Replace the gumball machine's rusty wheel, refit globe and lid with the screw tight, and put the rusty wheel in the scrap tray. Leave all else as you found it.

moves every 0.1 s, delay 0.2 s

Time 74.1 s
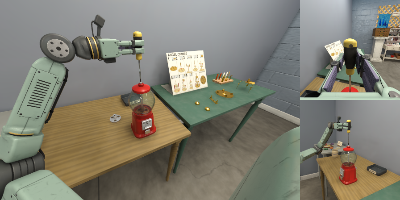C533 R486509365582502557557500418030e408580282

R500500501501520500500
R500500501501519500500
R501500501500520500500
R501500501500520500500
R501500502500520500500
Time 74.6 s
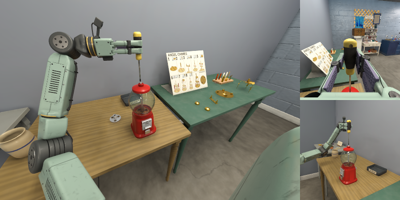C533 R486509365597502523523501403030e418581298

R501500501500519500500
R502500501500516501500
R502501501500513501500
R501501500500507500500
hold
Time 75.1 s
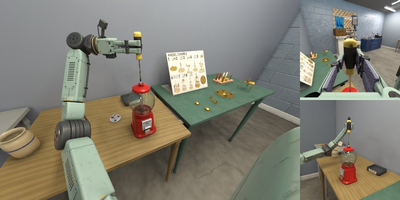C533 R486509366599502488488501401030e430574311

hold
hold
R500504500
R500507500500499500500
R499505500500492500500
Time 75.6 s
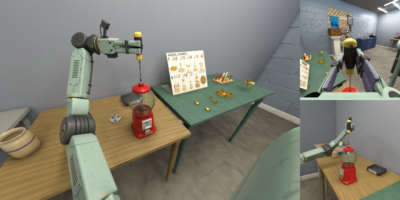C533 R486510366598502482482501402030e433572313

R499502500499484500500
R499503500499480500500
R500502499500480501500
R500502499499479502500
R500502499499479501500
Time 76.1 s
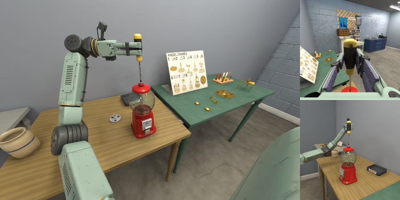C533 R486511366600501500500501400030e425579307

R499502499499480501500
R500502499499480501500
R500502499499479501500
R500502499499480502500
R501502499499480502500
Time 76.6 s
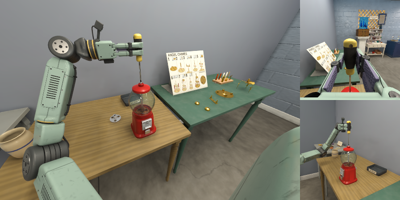C533 R486511365593500537537501407030e414584292

R501502500498479502500
R500502499498479501500
R500502499499479501500e489467460
R501502499498480502500
R501502499498479502500
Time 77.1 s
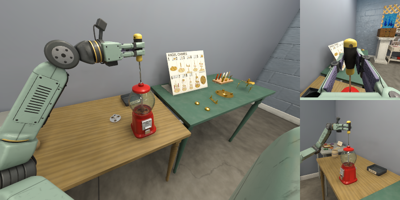C533 R486511365573500569569501427030e405577273

R501502499498479501500
R501502499498480501500
R502503499498480502500
R502503499497479501500e514463492
R501503500497478501500e512474510
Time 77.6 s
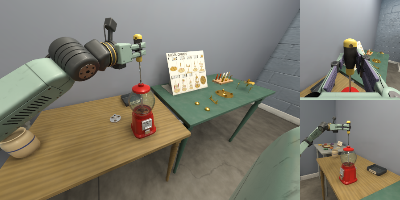C533 R487511364543500590590500457030e405554252

R501502500498481500500e510485523
R500498500498492500500e503499520
R500495500498503500500e495513512
R498494499499513499500
R499496499500518500500
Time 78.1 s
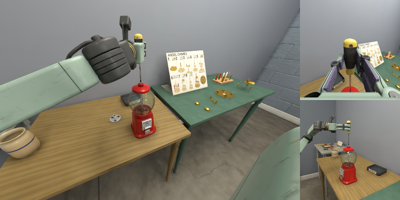C533 R488511364514502599599501486030e409544256

R498498501501520500500
R499500501501521500500e492528503
R499500501500521500500
R498499500500520500500
R499500501500520500500
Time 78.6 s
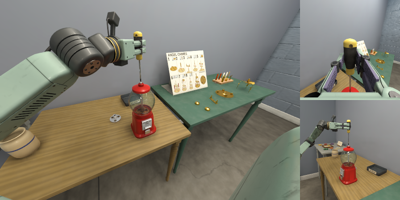C533 R487509364543502590590501457030e404557258

R499501501501521500500
R500501501501521500500
R500500501500520500500
R500500502500520501500
R500500501500520501500
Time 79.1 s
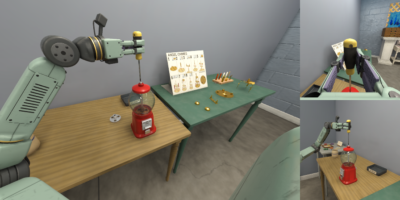C533 R486509364573502568568501427030e406576275

R500500501500520500500
R500500502500520500500
R501500502500519500500
R501500501500519500500
R501500501500520500500
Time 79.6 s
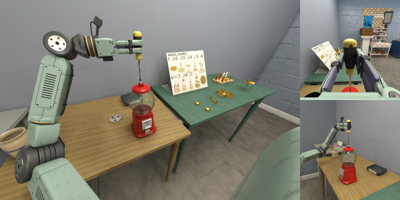C533 R486509365593502536536501407030e414582293

R501500501500520500500
R501500501500520500500
R501499501500519500500
R501500501500516500500
R501501501500513500500
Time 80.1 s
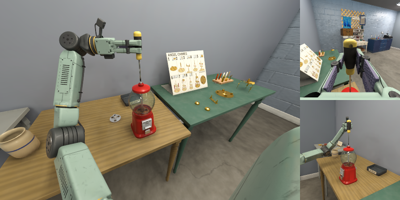C533 R486509366600502500500501400030e426577307

R501501501500507500500
hold
R500500499
hold
hold
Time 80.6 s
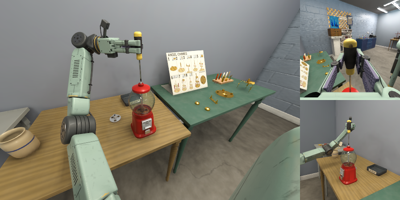C533 R486509366598502481481501402030e434572314

R500504501
R500507500500499500500
R499505500500492500500
R499503499500484500500
R499503499500480501500
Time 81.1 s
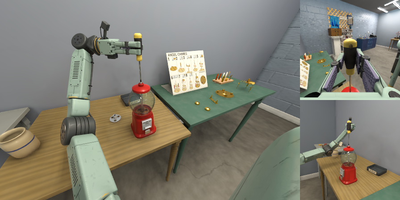C533 R486511366598502482482501402030e433574313

R500503500499479501500
R500503500499480501500
R499503500499480501500
R500503500499479501500
R500502499499479501500
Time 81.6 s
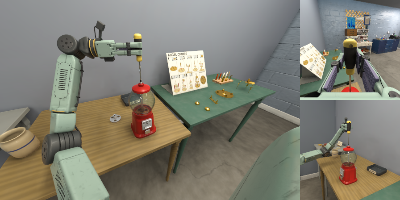C533 R486511366599501515515502401030e421582302

R500502499499480502500
R500502499499480502500
R500502499499479502500
R500502499499479501500
R500502499498480501500e486476464
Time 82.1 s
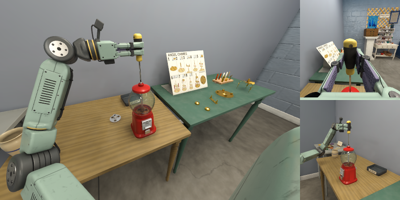C533 R486511365587501550550501413030e410584286

R501502499498480502500
R501502499498479502500
R501502499498479501500
R501502499498480501500
R501502499498480501500e508452468
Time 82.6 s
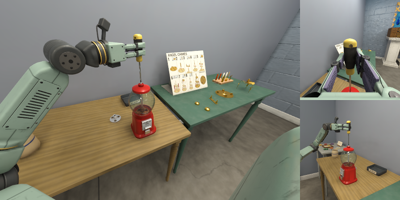C533 R487511364562500579579501438030e403571266

R501503500497479501500
R501503500497479501500
R502503500498479501500e514467502
R501502499498481501500e512478515
R500499500498491500500
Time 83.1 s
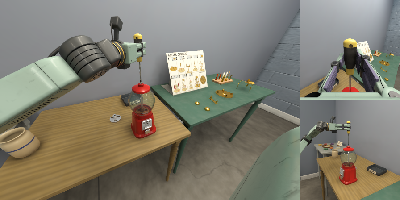C533 R487511364529501596596501471030e407548252

R499495500498503500500
R498494499499513499500
R498496499500518500500
R498499501500520500500
R498499501500520500500
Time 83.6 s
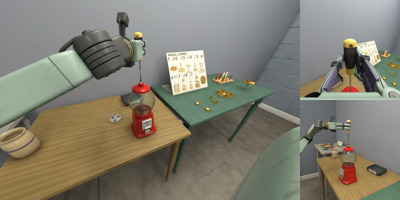C533 R487510364522503597597501478030e408546255

R499499500500521500500
R499500501501521500500
R499501502501520500500
R500501501500520500500
R500500500500520500500
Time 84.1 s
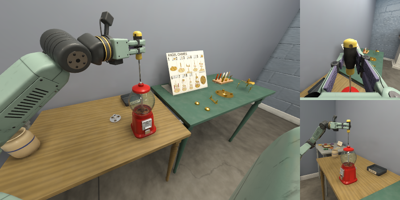C533 R486509364556502583583501444030e403564262

R500500501500520500500
R500500502500520501500
R500500502500520501500
R500500501501520500500
R500500501500520500500
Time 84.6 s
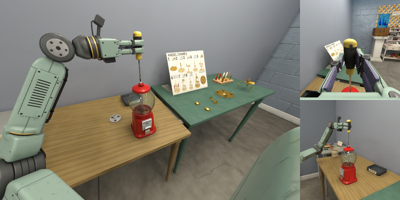C533 R486509365582503557557501418030e408580282

R500500501500520500500
R501499501500520500500
R501500501500520500500
R501500502500520500500
R501500502500520500500
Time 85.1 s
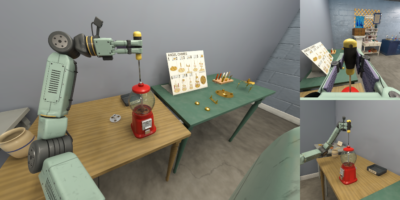C533 R486509365597502523523501403030e418581299

R501500501500519500500
R501501501500516500500
R501501500500512500500
R501501500500507500500
R501500500
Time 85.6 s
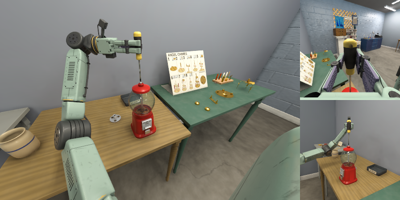C533 R486509366599502488488501401030e431574311

hold
hold
R500504501
R500507501500499500500
R499505500500492500500
